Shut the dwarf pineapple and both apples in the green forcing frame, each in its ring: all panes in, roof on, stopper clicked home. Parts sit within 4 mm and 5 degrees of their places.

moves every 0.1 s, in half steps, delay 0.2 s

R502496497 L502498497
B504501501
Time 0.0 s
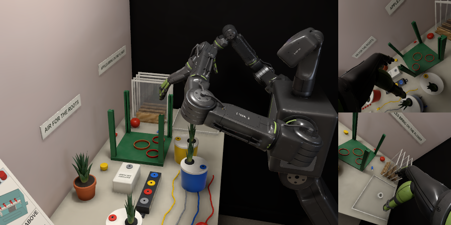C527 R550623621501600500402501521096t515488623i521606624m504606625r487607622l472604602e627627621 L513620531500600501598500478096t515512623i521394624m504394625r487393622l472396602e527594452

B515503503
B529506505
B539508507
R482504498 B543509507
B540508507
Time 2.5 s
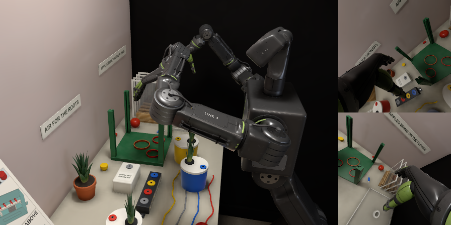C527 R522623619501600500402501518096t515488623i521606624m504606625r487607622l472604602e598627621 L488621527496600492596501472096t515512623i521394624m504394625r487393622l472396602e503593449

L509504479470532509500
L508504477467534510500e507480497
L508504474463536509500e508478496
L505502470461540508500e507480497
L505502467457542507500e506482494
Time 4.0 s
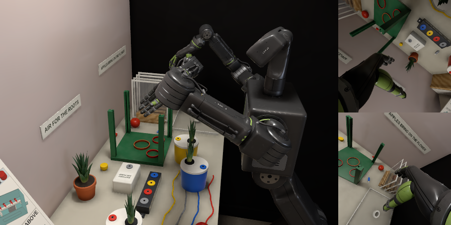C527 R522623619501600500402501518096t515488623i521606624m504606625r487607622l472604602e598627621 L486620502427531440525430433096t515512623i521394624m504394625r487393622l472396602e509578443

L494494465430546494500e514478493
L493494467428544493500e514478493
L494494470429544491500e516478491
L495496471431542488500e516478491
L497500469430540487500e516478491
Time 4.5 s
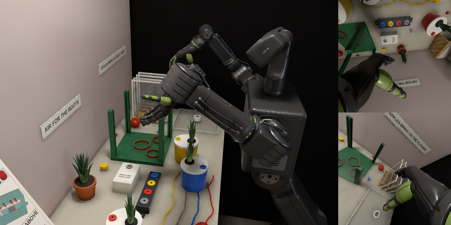C527 R522623619501600500402501518096t515488623i521606624m504606625r487607622l472604602e598627621 L483618494406502467502401487096t515512623i521394624m504394625r487393622l472396602e513572440

L497500469431538485500e514480493
L498502470433534485500e514482493
L500504471436532484500e516482494
L501506469438530481500e514482493
L503508471441528480500e514482493
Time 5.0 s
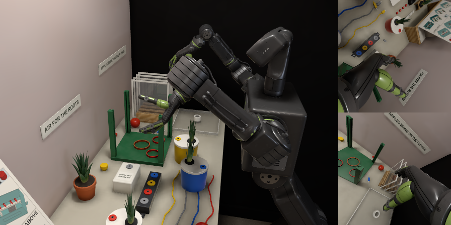C527 R522623619501600500402501518096t515488623i521606624m504606625r487607622l472604602e598627621 L481619488400505502497414550096t515512623i521394624m504394625r487393622l472396602e517566437

L503510471444526480500e513484494
L505510470447524479500e513486494
L505508470450522481500e513488494
L505510470454520482500e512490496
L506510473459516482500e511490498
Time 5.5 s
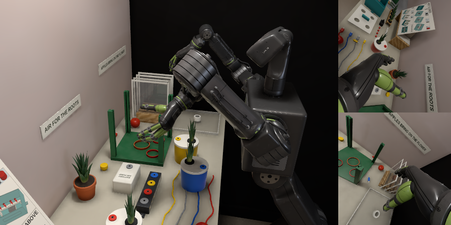C527 R522623619501600500402501518096t515488623i521606624m504606625r487607622l472604602e599627621 L482622481406529518503452588096t515512623i521394624m504394625r487393622l472396602e521562434

L508508474463514483500e511490498
L507506476468512483500e509492497
L505506477471510486500e508492496
L506506480476510489500e506494499
L507504483481508490500e506494499
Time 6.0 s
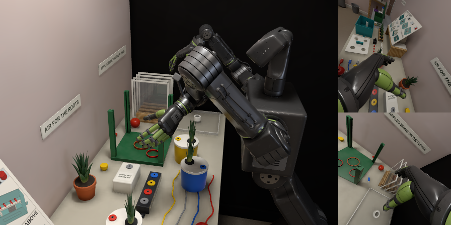C527 R522623619501600500402501518096t515488623i521606624m504606625r487607622l472604602e598627621 L483626475415550517511485598096t515512623i521394624m504394625r487393622l472396602e524559432

L504502486484506492500
L505502489490504493500
L504500493495502497500
hold
L502498497
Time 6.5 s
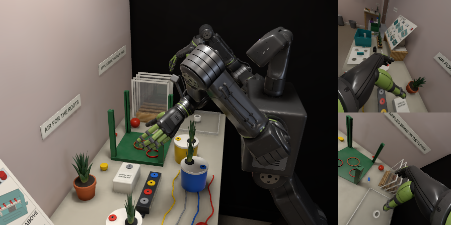C527 R522623619501600500402501518096t515488623i521606624m504606625r487607622l472604602e598627621 L484628471420559514517499599096t515512623i521394624m504394625r487393622l472396602e525558431

hold
L502498497500500500500
L499500497
L488512499
L476528501
L459548504498502499500
L447564508499502497500e447558515
L441578509e438574514
